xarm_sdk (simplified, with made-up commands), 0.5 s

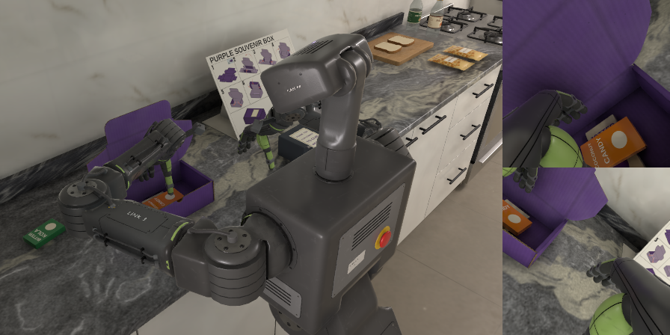R 410 -219 1045, 0 0 -100, 100 -3 0, 96, tips 15 -12 123, 21 106 124, 4 106 125, -12 107 122, -28 104 102. L 561 5 1002, -2 0 -100, -100 7 2, 87, tips 15 4 124, 21 -98 125, 4 -98 126, -12 -97 121, -27 -95 107. Base. Camera -331 567 1759, 57 -59 -57, -72 -70 0
right.set_servo_cartesian([409.7, -219.0, 1045.1, -179.9, 0.0, 88.3])
right.set_gripper_position(850)
right.move_thumb(15.0, -12.2, 122.9)
right.move_index(21.3, 106.0, 123.9)
right.move_middle(4.2, 105.9, 125.3)
right.move_ring(-12.3, 107.1, 121.6)
right.move_little(-27.7, 104.4, 102.0)
left.set_servo_cartesian([560.7, 4.7, 1001.6, 178.7, -0.2, -93.8])
left.set_gripper_position(767)
left.move_thumb(15.0, 3.8, 124.4)
left.move_index(20.6, -98.3, 125.2)
left.move_middle(3.8, -97.5, 125.5)
left.move_ring(-12.4, -96.8, 121.5)
left.move_little(-27.5, -95.0, 106.7)
base.move(0.0, 0.0, 0.0)

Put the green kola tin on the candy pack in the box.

right.set_servo_cartesian([409.9, -218.5, 1045.0, -179.9, 0.1, 88.3])
right.move_index(21.3, 106.2, 123.8)
right.move_middle(4.2, 106.1, 125.2)
right.move_ring(-12.4, 106.7, 121.7)
right.move_little(-28.2, 104.7, 102.3)
left.set_servo_cartesian([556.6, 108.9, 1024.3, 178.9, -0.2, -89.8])
left.set_gripper_position(749)
left.move_thumb(14.6, 2.6, 124.9)
left.move_index(20.6, -96.2, 125.7)
left.move_middle(3.8, -96.5, 125.6)
left.move_ring(-12.2, -97.2, 121.5)
left.move_little(-27.8, -97.0, 107.0)
